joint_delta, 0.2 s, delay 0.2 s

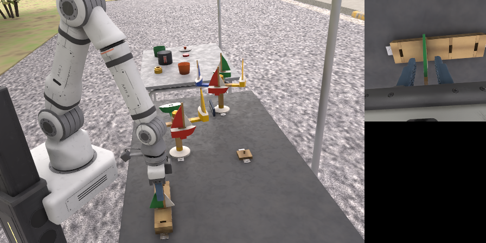R joints 82 23 138 -1 19 -29, 105 -343 94, -1 0 -100, 79 61 0, 34. Torso joints 533. Base. Camera -477 -873 737, 72 52 -46, 55 -83 -9

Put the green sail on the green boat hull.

R500550502507444498482 B500500500
